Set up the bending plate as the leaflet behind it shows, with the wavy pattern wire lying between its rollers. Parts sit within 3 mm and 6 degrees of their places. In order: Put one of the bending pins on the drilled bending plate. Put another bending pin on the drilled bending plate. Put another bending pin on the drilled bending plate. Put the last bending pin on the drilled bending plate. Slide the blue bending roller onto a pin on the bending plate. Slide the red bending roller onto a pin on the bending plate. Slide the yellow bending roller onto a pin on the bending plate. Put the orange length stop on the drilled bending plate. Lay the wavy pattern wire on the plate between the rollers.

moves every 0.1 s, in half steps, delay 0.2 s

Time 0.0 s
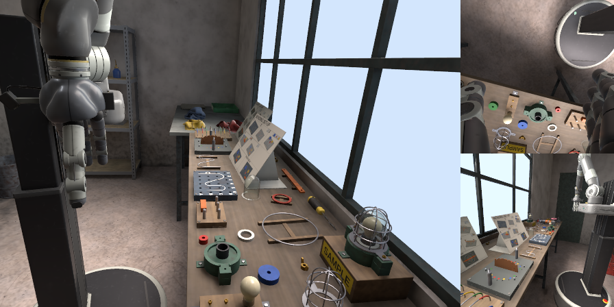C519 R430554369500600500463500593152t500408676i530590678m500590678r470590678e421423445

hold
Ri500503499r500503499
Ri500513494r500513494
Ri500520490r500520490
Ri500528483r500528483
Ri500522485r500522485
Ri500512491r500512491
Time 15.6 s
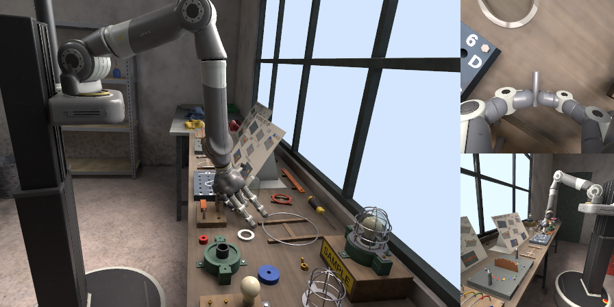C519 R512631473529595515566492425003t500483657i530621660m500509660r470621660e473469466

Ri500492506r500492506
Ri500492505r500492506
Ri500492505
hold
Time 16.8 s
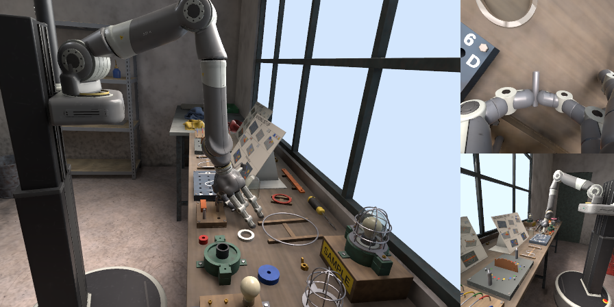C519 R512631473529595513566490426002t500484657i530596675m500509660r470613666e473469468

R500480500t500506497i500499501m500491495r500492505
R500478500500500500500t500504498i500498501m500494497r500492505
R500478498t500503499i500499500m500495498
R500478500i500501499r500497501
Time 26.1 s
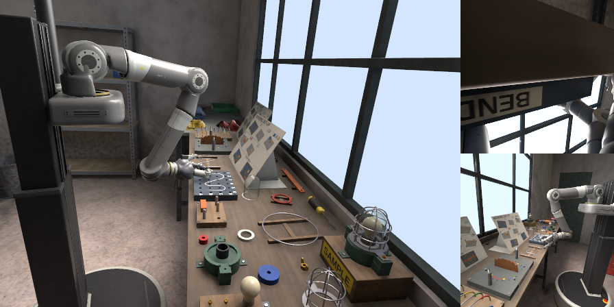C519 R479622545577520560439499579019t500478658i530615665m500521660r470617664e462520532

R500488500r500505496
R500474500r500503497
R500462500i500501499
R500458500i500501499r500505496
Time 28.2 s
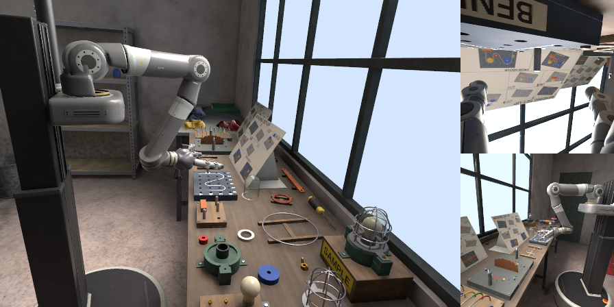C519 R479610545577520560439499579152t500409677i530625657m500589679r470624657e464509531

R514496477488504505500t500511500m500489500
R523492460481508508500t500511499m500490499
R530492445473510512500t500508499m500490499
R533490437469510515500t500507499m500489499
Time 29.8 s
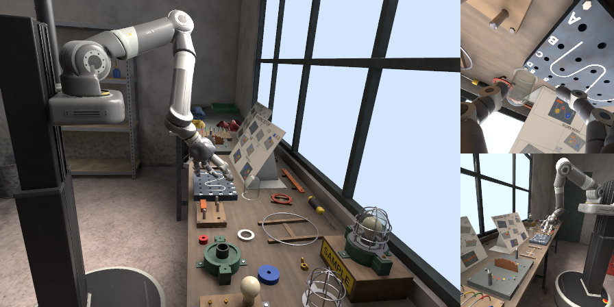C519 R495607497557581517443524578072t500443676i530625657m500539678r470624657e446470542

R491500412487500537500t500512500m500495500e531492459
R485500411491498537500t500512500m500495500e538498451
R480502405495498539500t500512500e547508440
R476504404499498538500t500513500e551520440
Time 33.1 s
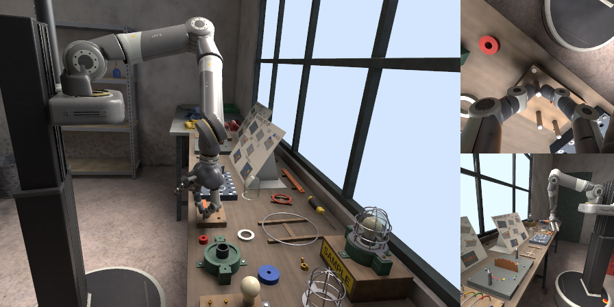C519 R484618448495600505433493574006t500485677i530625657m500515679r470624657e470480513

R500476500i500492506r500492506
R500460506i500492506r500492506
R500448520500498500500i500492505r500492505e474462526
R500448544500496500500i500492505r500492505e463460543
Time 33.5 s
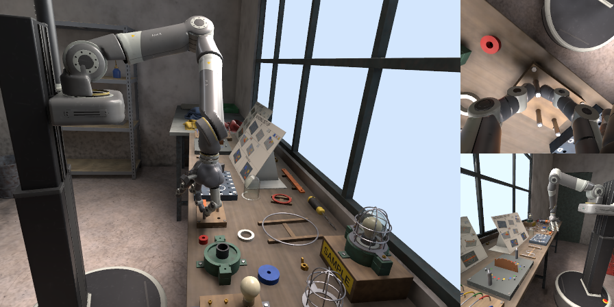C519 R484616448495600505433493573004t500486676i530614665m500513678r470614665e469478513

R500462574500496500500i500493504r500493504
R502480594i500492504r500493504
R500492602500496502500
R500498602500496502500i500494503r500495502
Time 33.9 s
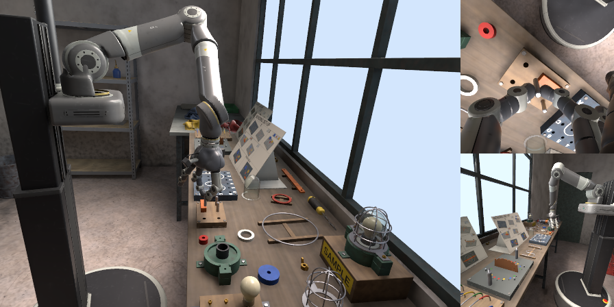C519 R484606458496600505431493572004t500486676i530605671m500513678r470605671e461469521

R500502602500496500500i500494503r500496502e449490558
R500504604500496500500e448494554
R500504602i500497501r500496502e450494548
R500504602502498500500e451494542
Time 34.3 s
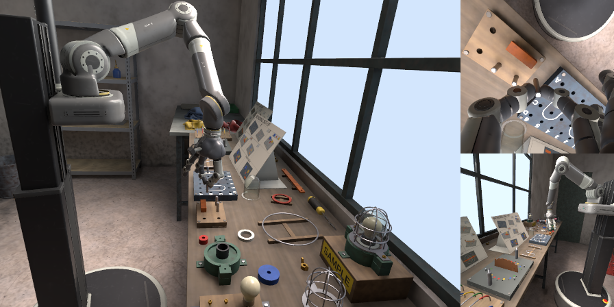C519 R484605481495600505429493570004t500486676i530597675m500513678r470598675e450465535

R500506602502496500500
R499510592500496500500
R500516576500496500500
R500522552
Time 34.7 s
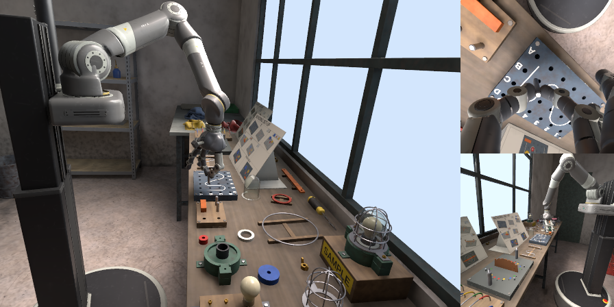C519 R484606503495600505428493569004t500486676i530594676m500513678r470595676e439464545

R500526522
R500522506
R502510498
R500502498
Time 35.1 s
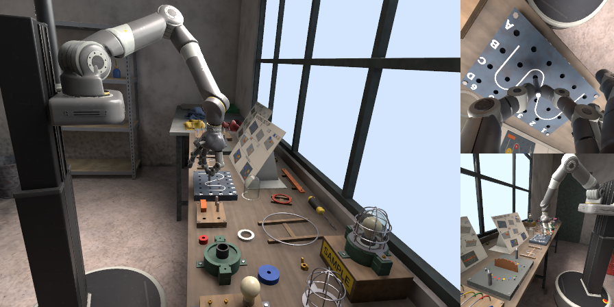C519 R484611515495600504426493567004t500486676i530594676m500513678r470595677e435467549

hold
hold
R500502500
R500506500
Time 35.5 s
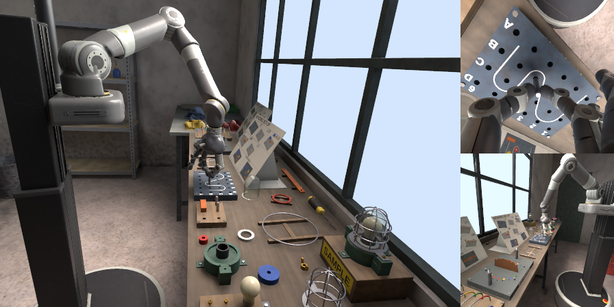C519 R484612515495600505426493567004t500486676i530594676m500513678r470595677e436468549

R498508502
R500508502
R500510500
R500510498
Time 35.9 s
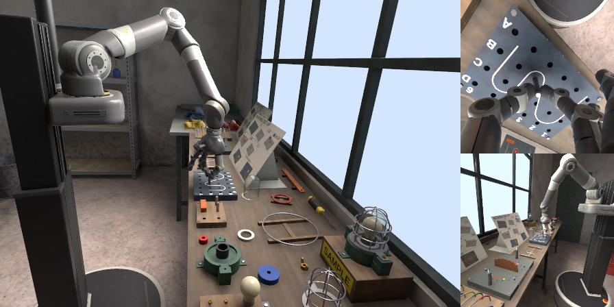C519 R484614516495600505426493567004t500486676i530594676m500513678r470595677e436468549

R500508500
R500508500
R500510500
R500510500
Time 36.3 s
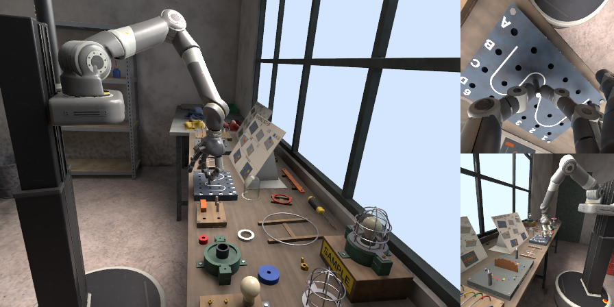C519 R484616515495600505426493567004t500486676i530594676m500513678r470595677e437470549

R500510500
R500510500
R500508500
hold
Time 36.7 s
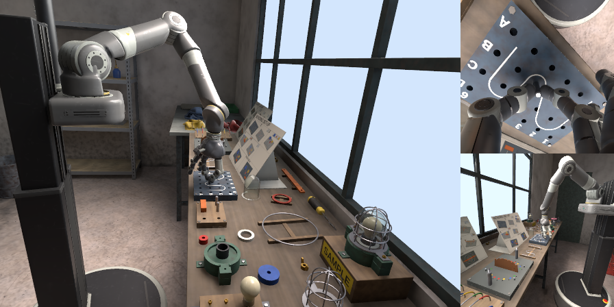C519 R484618515495600505426493567004t500486676i530594676m500513678r470595677e438472549

hold
Rt500509496m500486494
Rt500503499m500495498
Rt500499500m500501500
Rt500498500m500502500
Rt500497500m500503500
Rt500496500m500504500
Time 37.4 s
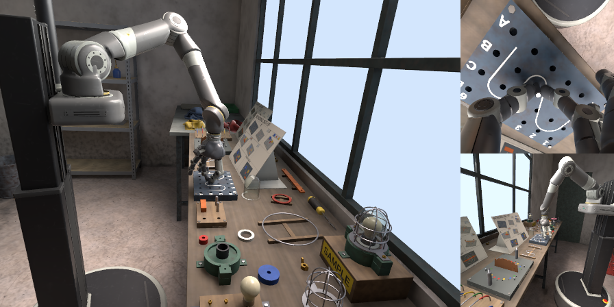C519 R484619515495600505426493567007t500484676i530594676m500515678r470595677e438472549

Rt500492500i500514493m500506500r500513493
Rt500494500i500517491r500517491
Ri500517490r500517490
Ri500516489r500515490
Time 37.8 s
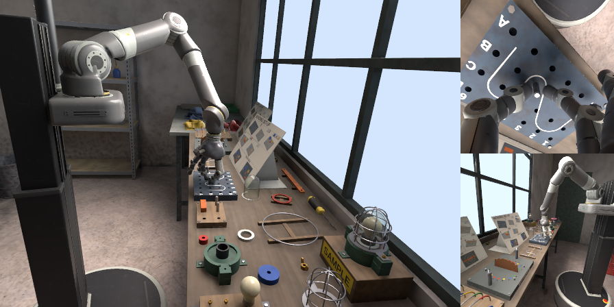C519 R484619515495600505426493567017t500479676i530601673m500519678r470601674e438472549

R500498500i500514490r500511491
R500484500i500510492r500510492
R500468496r500507494
R504462478i500502498e493478493
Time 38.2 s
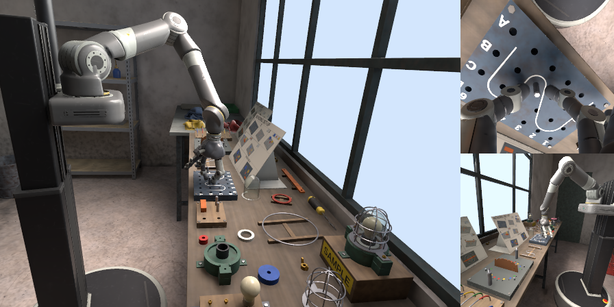C519 R484618515495600505426493567021t500476676i530622660m500521678r470619662e438472549

R510464453i500504496e509482483
R516476426e530492472
R522488406e547504462
R522496398e557512455
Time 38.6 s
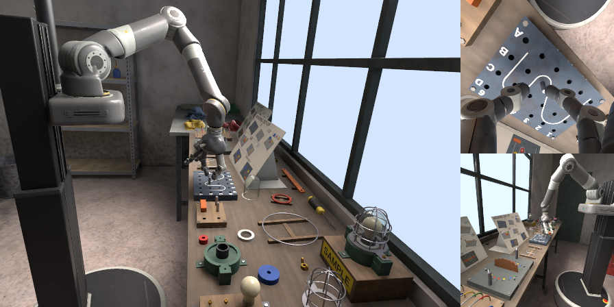C519 R486610508495600505426493567022t500476676i530622660m500522678r470624658e438467547

R522498398e556514453
R522502402
R522506406
R514518427
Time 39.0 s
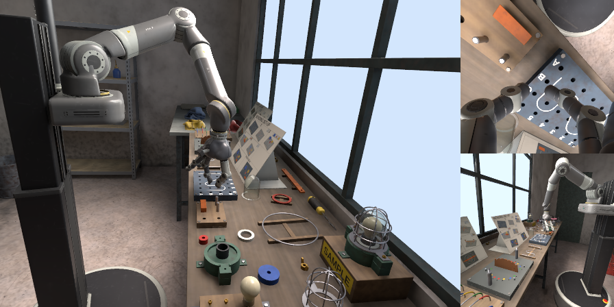C519 R490610486495600505426493567022t500476676i530622660m500521678r470624658e449469538

R508530455
R503536482
R502532496
R500520500
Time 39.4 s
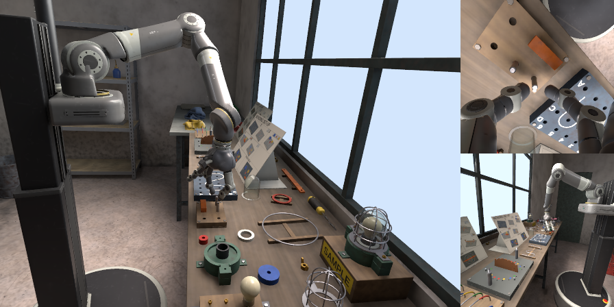C519 R493615473495600505426493567022t500476676i530622660m500521678r470624658e459475528

hold
hold
R500500500t500503500i500503497m500497500
Rt500505500m500495500
hold
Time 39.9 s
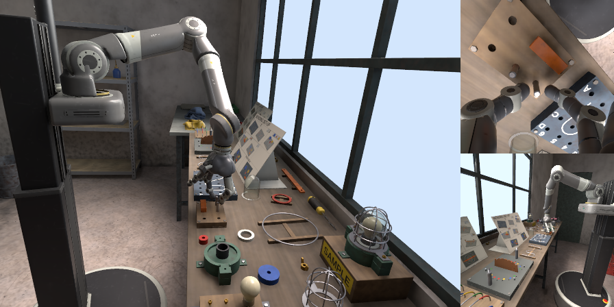C519 R493618473495600505426493567022t500476676i530622660m500521678r470624658e461478528

Rt500505500m500495500
Rt500505500m500495500
Rt500505500m500495500
Rt500505500m500495500
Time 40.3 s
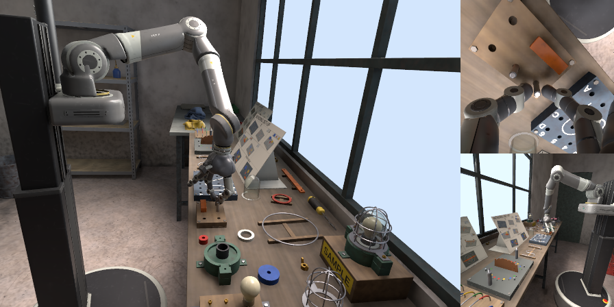C519 R494618472495600505426493567011t500482676i530621660m500516678r470624658e461478528

Rt500502499i500503497m500496498r500501499
Rt500505497i500501499m500490495r500498502
Rt500509495i500497503m500484492r500494505
R500498500t500511495i500494505m500484492r500491507
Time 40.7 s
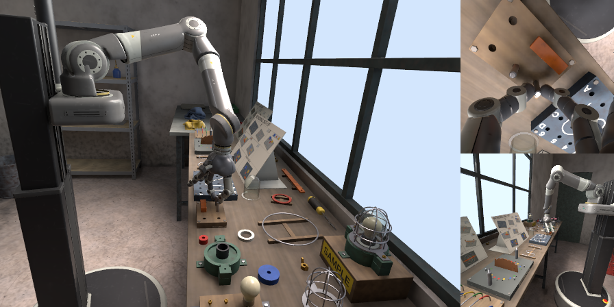C519 R494618472495600505426493567006t500484676i530620661m500514678r470623658e461478528

R500486500i500492506m500484493r500490507
R500470502500502500500i500492505r500494505
R500462520500508500500i500494504r500498501e477474516
R502464544500516500500i500494504
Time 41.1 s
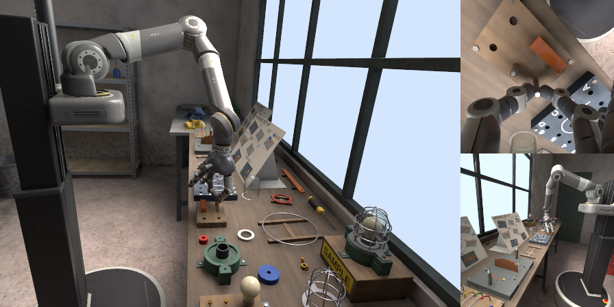C519 R494616472495600505426493567004t500485675i530613667m500512677r470609670e461477528

R504472572500522500500i500492505r500499501
R505480592500524502500i500494504r500495503
R506486600500524502500
R506492600500524500500i500498501r500497501
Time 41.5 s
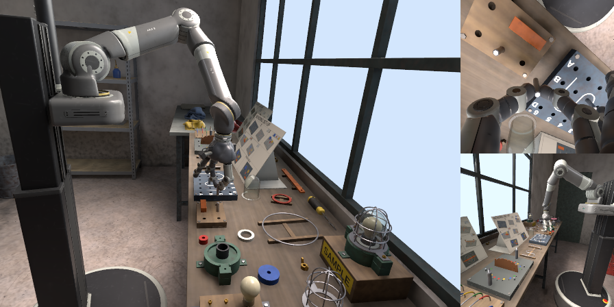C519 R494609484496600506436493577004t500485675i530605672m500512677r470609670e454470533

R505500584500522500500i500500499r500498501e463500537
R503510562500520500500r500497502
R503520532500512500500i500498501r500495503
R501526510502504500500i500494503r500497501
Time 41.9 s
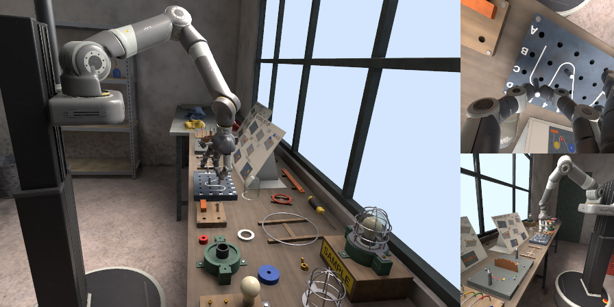C519 R495608504497600506451493587004t500485675i530602673m500512677r470603672e444468542

R502516500
R500506498r500499500
Ri500497501r500497501
Rr500496502
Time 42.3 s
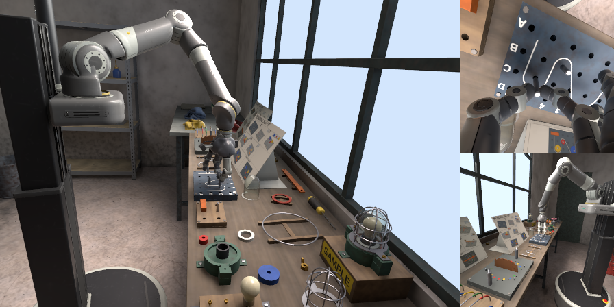C519 R496612507497600506454493589004t500485675i530597675m500512677r470599674e444471543

hold
R500502498
R500506498
R500508500
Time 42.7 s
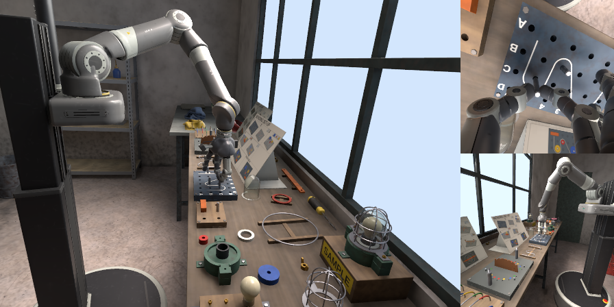C519 R495612507497600506454493588004t500485675i530595676m500512677r470596676e444471543

R500510500
R500510500
R500508500
R500508500
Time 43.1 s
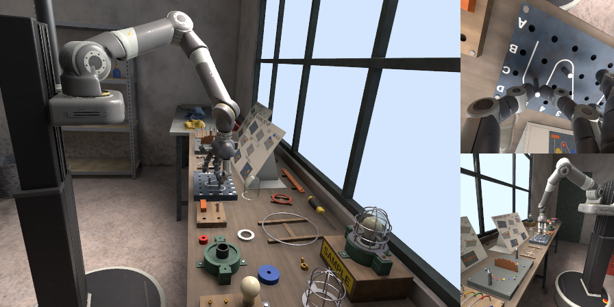C519 R495614507497600506454493588004t500485675i530595676m500512677r470595676e445472543

R500508500
R500508500
R498510500
R498510498
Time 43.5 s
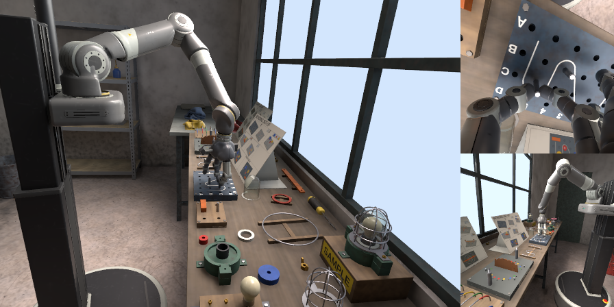C519 R496616507497600506454493588004t500485675i530595676m500512677r470595676e446473543

R500508498
R502504500
hold
hold
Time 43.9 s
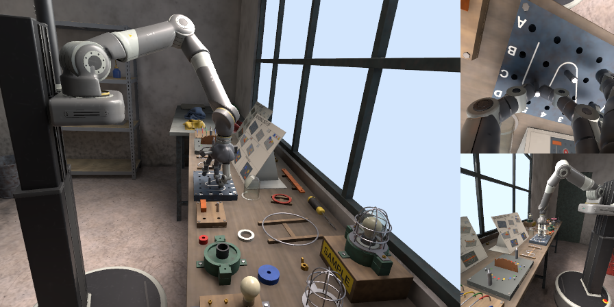C519 R495618506497600506454493588004t500485675i530595676m500512677r470595676e447475543

Rt500508497m500488495r500499500
R500500500t500503499m500495498
Rt500499500m500501500r500501500
Rt500498500m500502500r500501500
Rt500497500m500503500
Rt500496500m500503500
Rt500494500i500514493m500505500r500513493
Ri500520489m500505500r500520488
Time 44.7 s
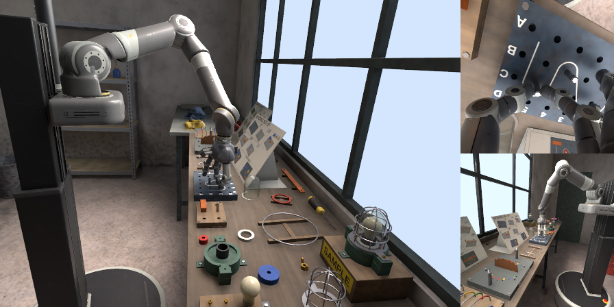C519 R495618507497600506454493588009t500483675i530595676m500515678r470596676e447475543

Ri500523486r500520487
Rr500514490
R500498500i500510492r500511492
R500484500i500506495r500507494
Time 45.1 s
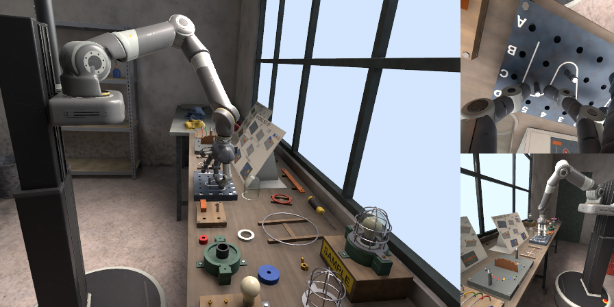C519 R495618507497600506454493588020t500477676i530613666m500520678r470613666e447475543

R500468496i500504496r500504496
R498462476r500503497
R498466448i500501499
R500476420i500505496
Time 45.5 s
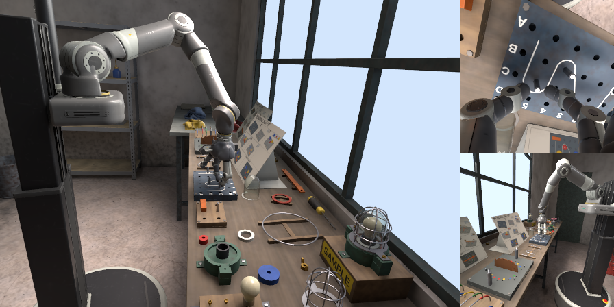C519 R496615506497600507454493588021t500477676i530624658m500521678r470621661e446472543

R500488402i500505496e537502463
R500496396r500504496
R498500396
R498504396r500504496
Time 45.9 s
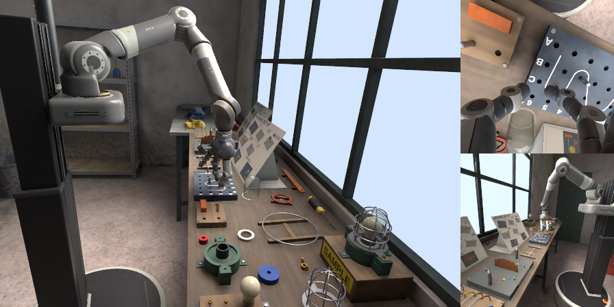C519 R495609493497600507454493588021t500477675i530623658m500521678r470622659e451469536

R498508398r500503497
R500518424
R500530454
R498536480
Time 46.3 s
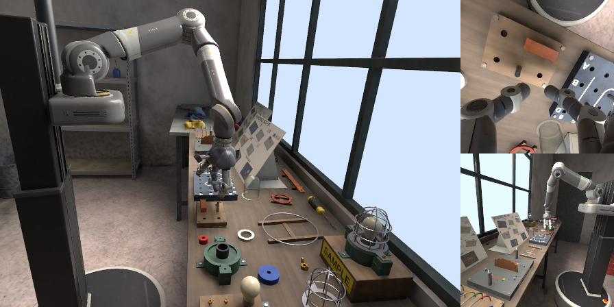C519 R495610468497600507454493588021t500477675i530623658m500521678r470622660e461472524

R500534494r500503497
R500520500e504522506
R500506500e499510510
Rr500503497e498502504
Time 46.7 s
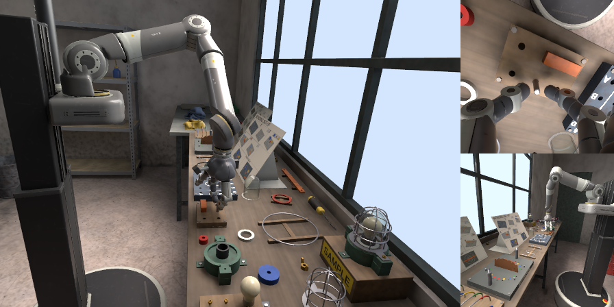C519 R495617461497600507454492588021t500477676i530623658m500521678r470621660e466478519

hold
Rt500503500m500498500r500505496
Rt500504500m500496500
hold
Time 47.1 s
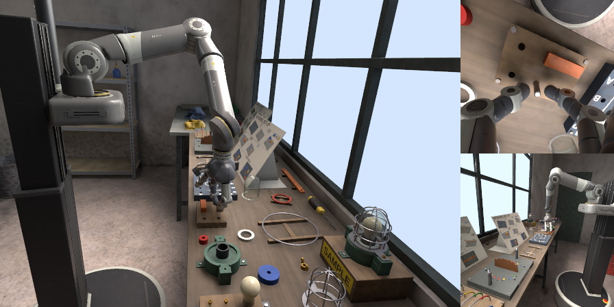C519 R495618461497600506454493588021t500477676i530623658m500521678r470619662e466480520

Rt500504500m500496500
Rt500504500m500496500
Rt500504500m500496500
Rt500504500m500496500
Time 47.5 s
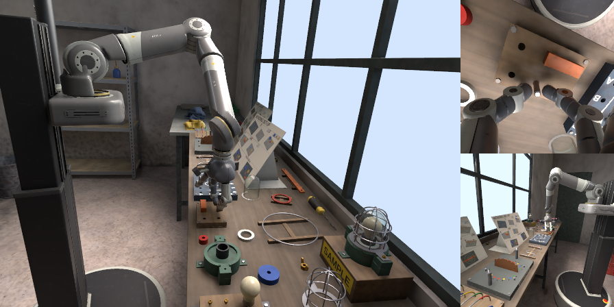C519 R495618461497600506454493588014t500480675i530623658m500518678r470623659e466479520

Rt500504500m500496500
Rt500502499i500501499m500496498r500501499
Rt500506497i500497502m500489495r500498502
Rt500510495i500493506m500483492r500494505
R500486500i500491507m500484493r500491507
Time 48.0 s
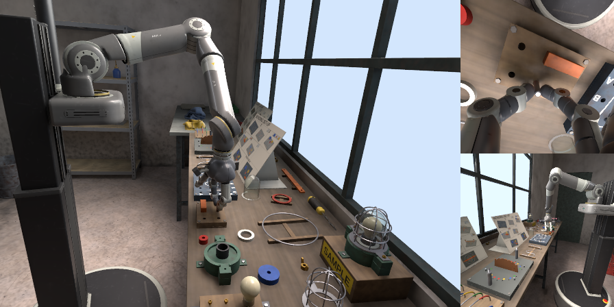C519 R495618461497600506454493588007t500484676i530623658m500514678r470623659e466479520

R500470504t500510496i500493505r500491507
R498460522i500494504r500494504
R496456545i500493505r500497502
R492460571i500492505
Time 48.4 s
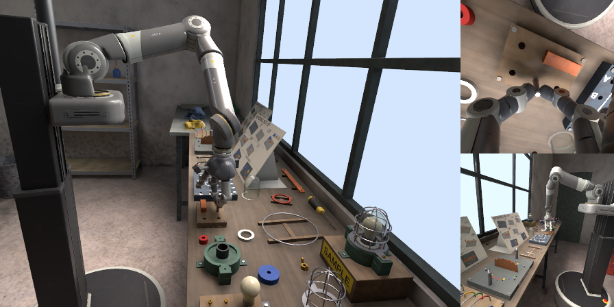C519 R495615462497600507454493588004t500485675i530613667m500513677r470612668e465477520

R491468591i500495503
R490474597
R492476599i500498501r500502499e440474555
R492478601
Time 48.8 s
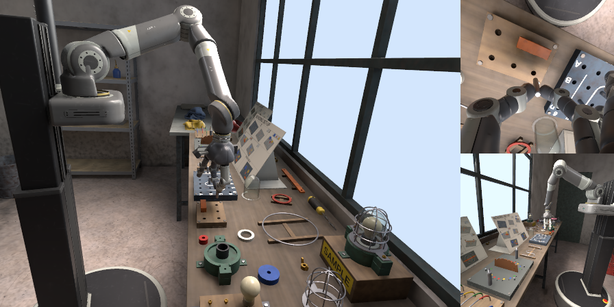C519 R493606476497600506454493588004t500485675i530604672m500513677r470606672e455468529

R494480601i500497502
R496484601
R498486602
R498490602
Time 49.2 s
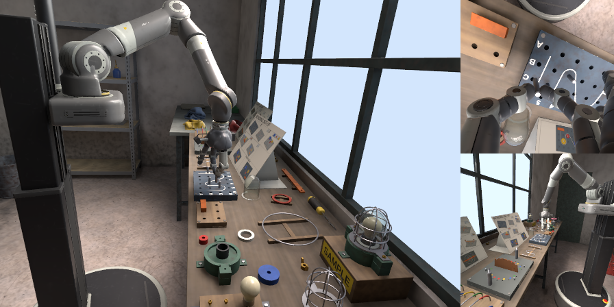C519 R492601498497600506454493589004t500485675i530603673m500513677r470607671e442462540

R500494602i500501499e453502536
R502506600
R501524592
R501542566i500498501
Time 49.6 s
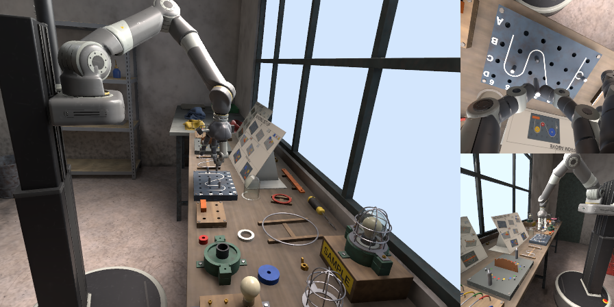C519 R491599518497600506454493589004t500485675i530601674m500513677r470608671e431460548

R501552538
R499546516
R500532504
R500516498
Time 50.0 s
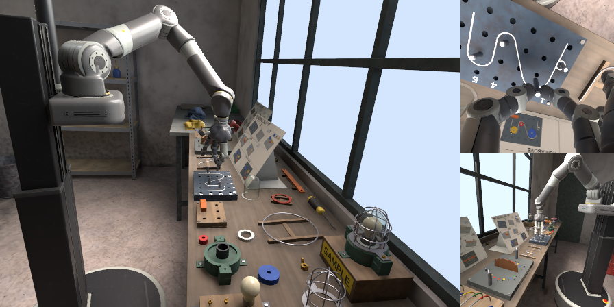C519 R491607536497600506454493589004t500485675i530601674m500513677r470608670e428467553

hold
R500500498
hold
hold
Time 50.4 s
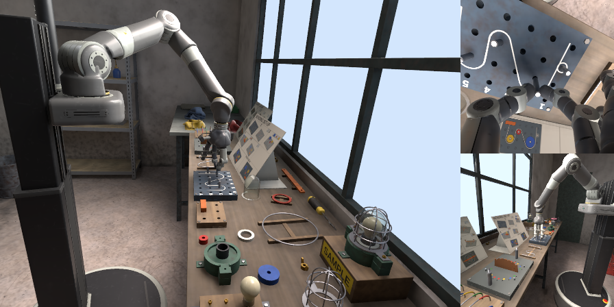C519 R491612536497600506454493588004t500485675i530600674m500513677r470608670e430470554

R500504500
R500508500
R500510500
R500508500
R500508500
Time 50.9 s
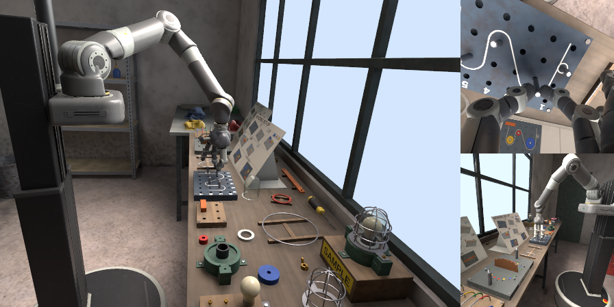C519 R491613536497600506454493588004t500485675i530600674m500513677r470608670e431471554

R500508500
R500510500
R500510500
R500508500
